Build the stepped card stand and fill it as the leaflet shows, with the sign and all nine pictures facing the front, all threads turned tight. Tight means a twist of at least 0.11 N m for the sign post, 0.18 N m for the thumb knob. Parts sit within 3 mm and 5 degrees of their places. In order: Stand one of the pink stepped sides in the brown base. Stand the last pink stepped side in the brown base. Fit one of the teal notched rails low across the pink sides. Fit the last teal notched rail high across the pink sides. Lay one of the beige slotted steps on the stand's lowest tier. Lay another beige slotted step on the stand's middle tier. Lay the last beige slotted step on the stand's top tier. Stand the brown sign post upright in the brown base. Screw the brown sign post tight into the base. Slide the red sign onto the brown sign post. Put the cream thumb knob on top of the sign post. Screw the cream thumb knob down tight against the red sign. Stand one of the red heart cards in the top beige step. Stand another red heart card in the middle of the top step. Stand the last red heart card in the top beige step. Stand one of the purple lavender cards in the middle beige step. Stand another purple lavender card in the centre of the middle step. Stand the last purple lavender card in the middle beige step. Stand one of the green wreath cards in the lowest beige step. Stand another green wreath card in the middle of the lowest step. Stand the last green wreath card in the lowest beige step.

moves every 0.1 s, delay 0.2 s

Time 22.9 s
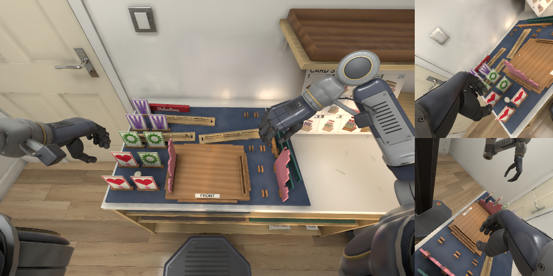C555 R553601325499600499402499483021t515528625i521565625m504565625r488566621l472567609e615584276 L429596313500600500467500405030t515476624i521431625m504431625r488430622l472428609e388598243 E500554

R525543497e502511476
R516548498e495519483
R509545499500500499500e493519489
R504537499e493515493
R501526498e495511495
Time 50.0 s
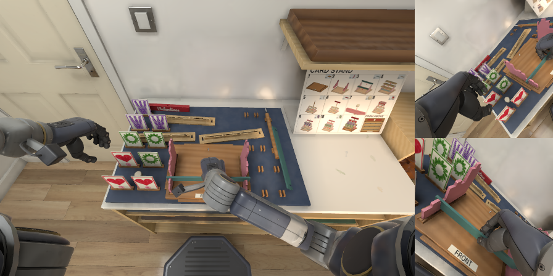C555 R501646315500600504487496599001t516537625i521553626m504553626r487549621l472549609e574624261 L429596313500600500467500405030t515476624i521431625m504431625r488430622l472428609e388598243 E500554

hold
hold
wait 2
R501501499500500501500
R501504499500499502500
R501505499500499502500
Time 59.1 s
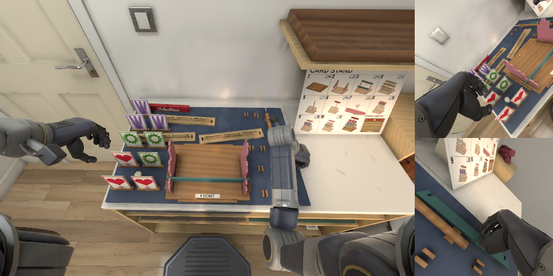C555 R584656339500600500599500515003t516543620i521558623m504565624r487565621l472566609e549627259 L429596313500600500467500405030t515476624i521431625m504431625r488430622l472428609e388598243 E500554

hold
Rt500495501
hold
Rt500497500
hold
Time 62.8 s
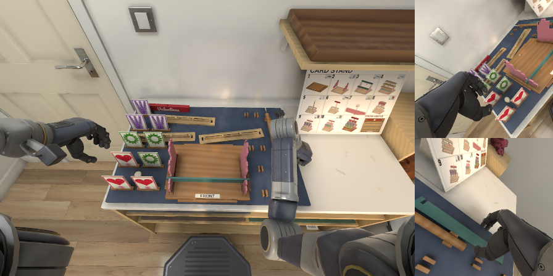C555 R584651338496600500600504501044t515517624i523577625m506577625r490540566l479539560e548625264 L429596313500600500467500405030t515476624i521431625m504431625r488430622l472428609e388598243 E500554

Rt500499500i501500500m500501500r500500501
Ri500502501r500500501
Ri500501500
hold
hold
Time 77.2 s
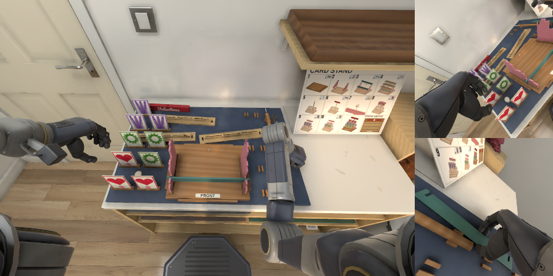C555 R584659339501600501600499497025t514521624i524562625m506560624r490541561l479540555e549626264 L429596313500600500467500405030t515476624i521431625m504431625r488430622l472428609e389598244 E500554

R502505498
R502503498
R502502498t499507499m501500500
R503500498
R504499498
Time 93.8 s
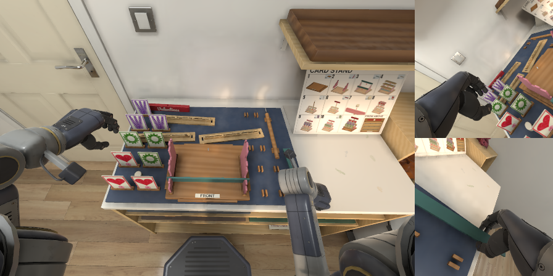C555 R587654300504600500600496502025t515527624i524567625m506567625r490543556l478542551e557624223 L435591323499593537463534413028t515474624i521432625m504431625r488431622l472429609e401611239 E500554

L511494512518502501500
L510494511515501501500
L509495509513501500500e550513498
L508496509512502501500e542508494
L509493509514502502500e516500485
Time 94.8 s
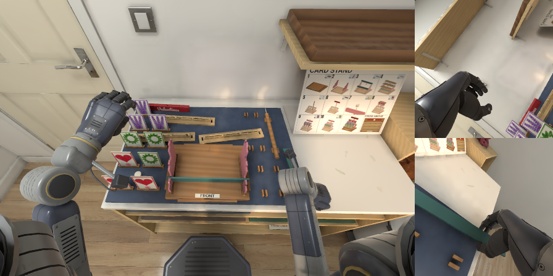C555 R587654300504600500600496502025t515527624i524567625m506567625r490543556l478542551e557624223 L448583338499557582456573448028t515474624i521432625m504431625r488431622l472429609e434624226 E500554

L551489494505501512500
L551489492504501514500
L551489492504500514500
L551489493504500514500
L551489493504500514500
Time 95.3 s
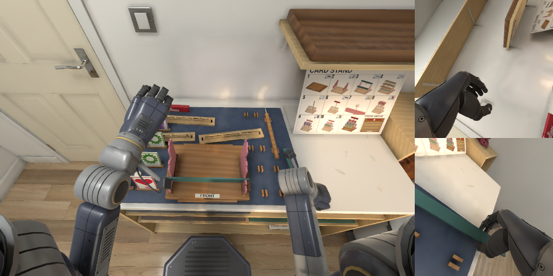C555 R587654300504600500600496502025t515527624i524567625m506567625r490543556l478542551e557624223 L472577337490544589439568460028t515474624i521432625m504431625r488431622l472429609e437626232 E500554

L551489493504500514500
L551489492504500514500
L550489492504500514500
L546489493504500513500
L540491494504500511500
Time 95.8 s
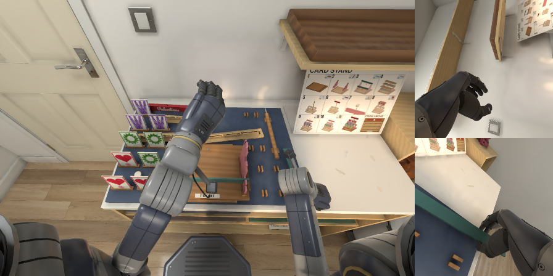C555 R587654299504600500600496502025t515527624i524567625m506567625r490543556l478542551e557624223 L501571334480533592423552464028t515474624i521432625m504431625r488431622l472429609e454628249 E500554

L531493494503500509500
L521495496502501506500
L511497497501501503500
L504498498
L500499498500500500500
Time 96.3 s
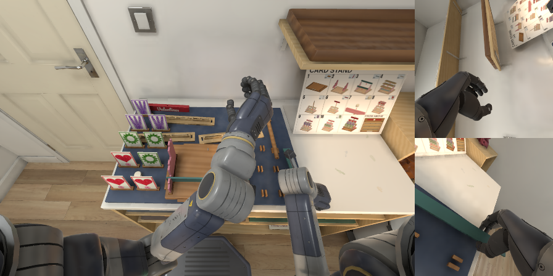C555 R587654300504600500600496502025t515527624i524567625m506567625r490543556l478542551e556624223 L520566331474523594414539467028t515474624i521432625m504431625r488431622l472429609e469624256 E500554

hold
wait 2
L498499499
hold
L498500499
Rt502519495i498488497 L498500499
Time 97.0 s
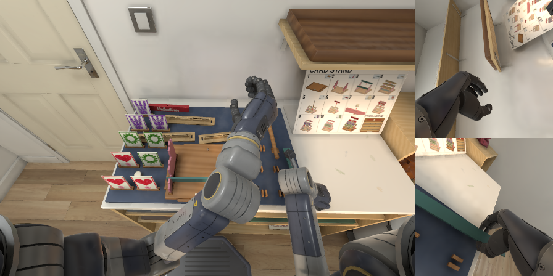C555 R587654300504600500600496502025t515527624i524567625m506567625r490543556l478542551e556624223 L522566331474522594413538467028t515474624i521432625m504431625r488431622l472429609e470624257 E500554

hold
hold
R499493499
R499487499501499500500
R498480501504495501500
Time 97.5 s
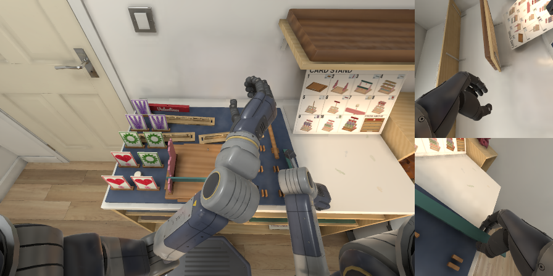C555 R587654299504600500600496502025t515527624i523566626m506566625r490543556l478542551e556624223 L522566331474522594413538467028t515474624i521432625m504431625r488431622l472429609e470624257 E500554

R496475502506491502500
R492471506507487503500
R488469512509485503500
R485468517509484504500
R482469520509484505500
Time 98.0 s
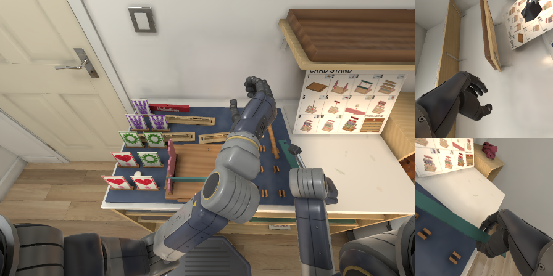C555 R584641302499600509598499517025t515527624i523566626m506566625r490543556l478542551e556624222 L522566331474522594413538467028t515474624i521432625m504431625r488431622l472429609e470624257 E500554

R480471522509484505500
R479472524508484506500
R480473524508484507500
R480474524508484507500t501520494m500492497
R479475524507484507500
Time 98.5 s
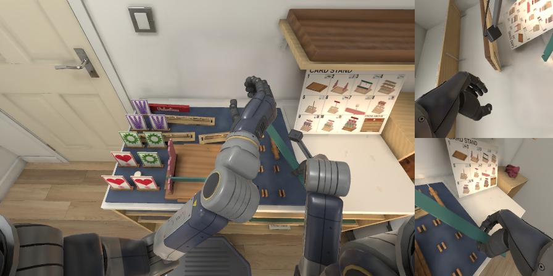C555 R574625315484596523588504547025t515527624i523566626m506566625r490543556l478542551e554626231 L522566331474522594413538467028t515474624i521432625m504431625r488431622l472429609e470624257 E500554

R480476523506484508500
R480478522506484508500
R481478521505484509500
R482479519505484509500e493495540
R482480519505484509500e494493537 Le502500497
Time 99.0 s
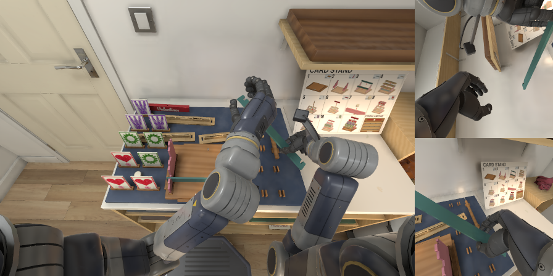C555 R562612329463589526569508572025t515527624i523566626m506566625r490543556l478542551e550628251 L522566331474522594413538467028t515474624i521432625m504431625r488431622l472429609e470624256 E500554

R480481517503484510500e497491534
R480482515503484510500
R480483514503484510500
R479483513501484510500
R479484512501484510500
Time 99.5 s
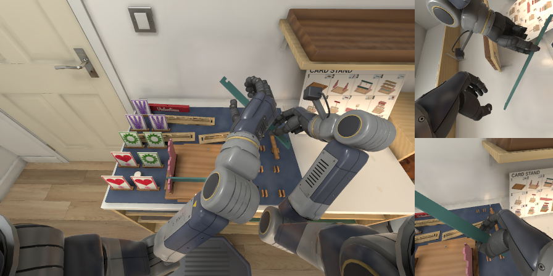C555 R551601338440579516541513590024t514527624i523566626m506566625r490543556l478542551e548624270 L522566331474522594413538467028t515474624i521432625m504431625r488431622l472429609e470624256 E500554

R479484511501484510500
R480484510500485510500e505489521
R480485510499485510500e511490518
R480485510498484510500e513490516
R479485509498484509500e511489516
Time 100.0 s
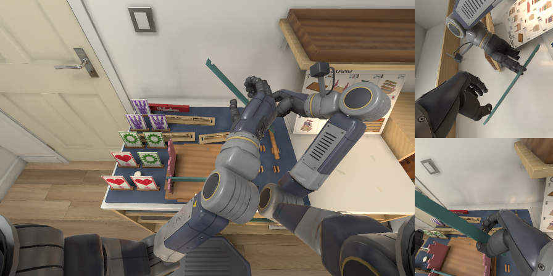C555 R539592344425566495509517598024t514527624i523566626m506566625r490543556l478542551e549617284 L522566331474522594413538467028t515474624i521432625m504431625r488431622l472429609e470624255 E500554

R481486508498486508500e507489515
R484488507498489507500e504490513
R488492505498492505500e502493509
R492495502499495503500e501496506
R496497500500498502500
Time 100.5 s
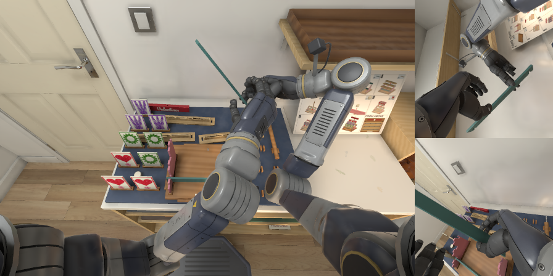C555 R529585349420553472480521596024t514527624i523566626m506566625r490543556l478542551e554612292 L522566331474522594413538467028t515474624i521432625m504431625r488431622l472429609e470624255 E500554

hold
hold
hold
R499499499
hold
hold
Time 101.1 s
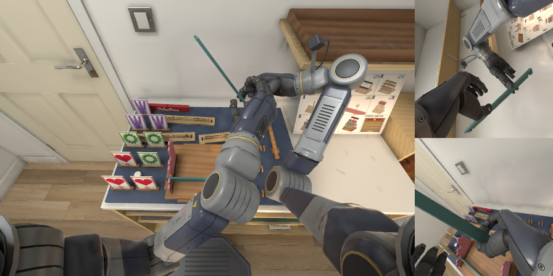C555 R528584349420551469477521595024t514527624i523566626m506566625r490543556l478542551e554610294 L522566331474522594413538467028t515474624i521432625m504431625r488431622l472429609e470624255 E500554

hold
hold
R498499499
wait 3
L498500503
L496502508
L494504514500501500500
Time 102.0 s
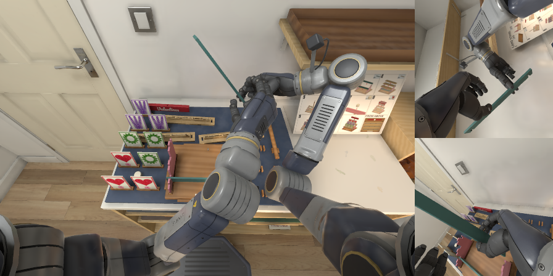C555 R528583349420551469477521595024t514527624i523566626m506566625r490543556l478542551e554610294 L522566331474522594413538467028t515474624i521432625m504431625r488431622l472429609e470624255 E500554

L493505518501501500500
L495505516501501500500
L496503510
L497501504
hold
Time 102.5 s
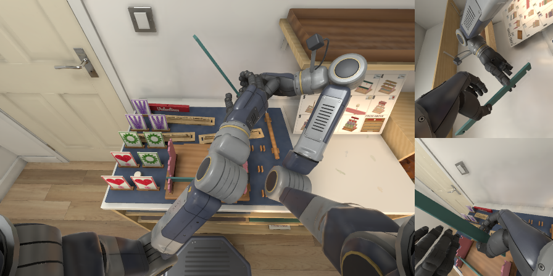C555 R528583349420551469477521595024t514527624i523566626m506566625r490543556l478542551e554610294 L519568339475521594413538468028t515474624i521432625m504431625r488431622l472429609e468624256 E500554

Rt503520494
hold
hold
hold
hold
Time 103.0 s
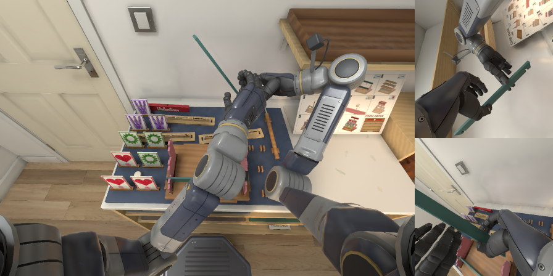C555 R528583349420551469477521595025t515527624i523566626m506566625r490543556l478542551e554610294 L519569340475521594413538468028t515474624i521432625m504431625r488431622l472429609e468625257 E500554

L500499498
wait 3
L498500503
L497500507499500500500
L495501511
L494503513
L495503512500501500500
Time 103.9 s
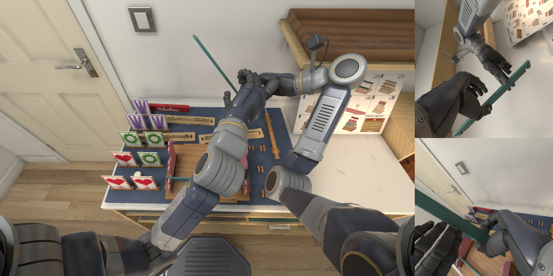C555 R528583349420551469477521595025t515527624i523566626m506566625r490543556l478542551e554610294 L519569342475522594413538468028t515474624i521432625m504431625r488431622l472429609e468624257 E500554

L497502508
R499499498 L498500503
hold
hold
Lt500497500i500503500m500504500r500504500l500504500
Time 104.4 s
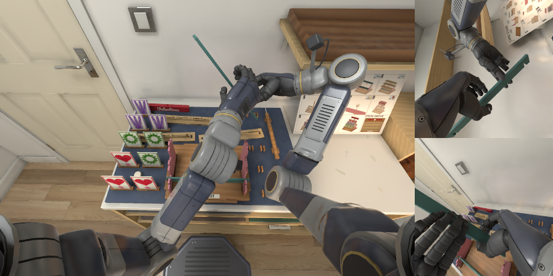C555 R528583349420551469477521595025t515527624i523566626m506566625r490543556l478542551e554610294 L517570347476522594413537469028t515474624i521432625m504431625r488431622l472429609e468624259 E500554

Lt500496500i500504500m500505500r500505500l500505500
Lt500496500i500504500m500505500r500505500l500505500
Lt500496500i500504500m500505500r500505500l500505500
Li500504500m500505500r500505500l500505500
Lt500497500i500504500m500505500r500505500l500505500
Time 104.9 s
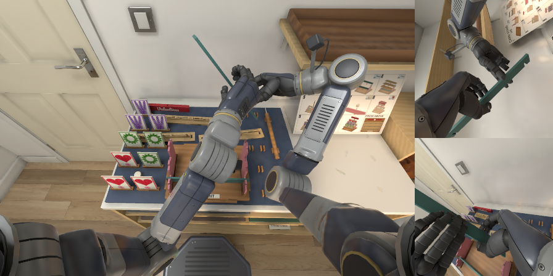C555 R528583349420551469477521595025t515527624i523566626m506566625r490543556l478542551e554610294 L517570347476522594413537469019t515470624i521436625m504437625r488436622l472434609e468624259 E500554

Lt500497500i500505500m500505500r500505500l500505500
Lt500496500i500505500m500505500r500505500l500505500
Lt500496500i500505500m500505500r500505500l500505500
Lt500496500i500505500m500505500r500505500l501505500
Lt500498500i500501500m500504500
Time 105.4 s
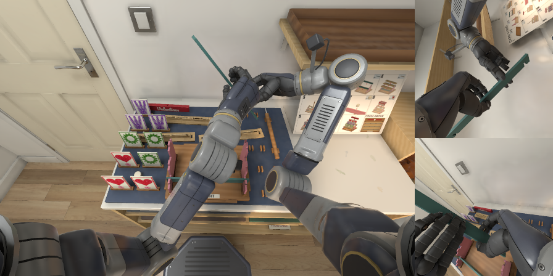C555 R528583349420551469477521595025t515527624i523566626m506566625r490543556l478542551e554610294 L517570347476522594413537469006t515465624i521443625m504445626r488445622l472443609e468624259 E500554

Lt500492498i500505498m500501499r500504500l500503500
Rt501520494i499489496 Lt501483493i499509496m500503497
Lt502477490i499512495m500505497
Li499513495m500505497
Li499514494m501507497r501504498l500502500
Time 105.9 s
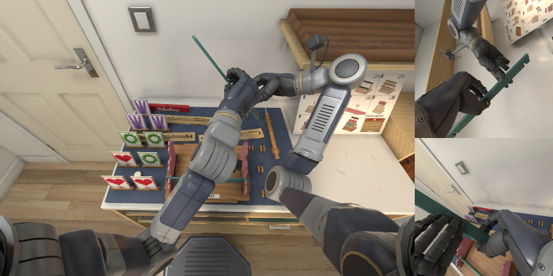C555 R528583349420551469477521595024t515527624i523566625m506566625r490543556l478542551e554610294 L517570347476522594413537469001t516462624i521444625m504447625r487450622l472448609e468624259 E500554

hold
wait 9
Rt501510498i500494499m500496499
Rt499500500i500499500m500499500
Rt500499500i500501500m500501500
Rt500498500i499503500m500503500
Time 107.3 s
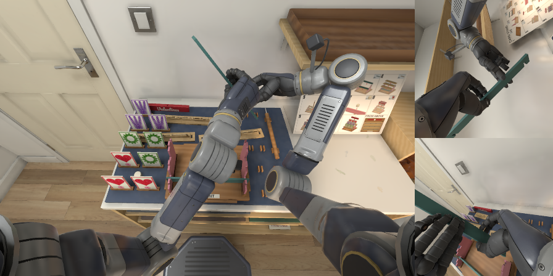C555 R528583349420551469477521595025t515526625i523567625m506567625r490543556l478542551e554610294 L517570347476522594413537469000t516462624i520445625m505448625r488451622l472450609e468624259 E500554

Rt500497500i500504500m500504500
Rt500492500i500508500m500508500r500499502l500499501
Rr500498506l501498505
Rr500499504l500499503
Rt500499500l501498503
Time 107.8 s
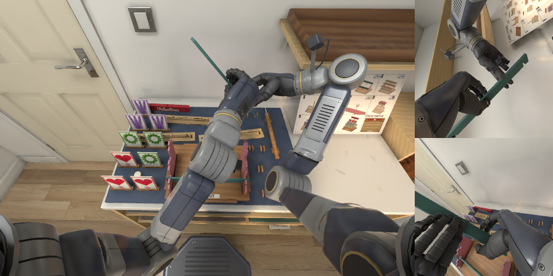C555 R528583349420551469477521595039t515519625i523574626m506574625r490542557l478541552e554610294 L517570347476522594413537469000t516462623i520445625m505448625r488452621l472450609e468624259 E500554

Rr500500502l501498503
hold
Rr500500502
Rr500500502l500500501
Rr500500502
R501498500r500500502l500501501
R504497501r500500502
R509493502l500501501e513495505
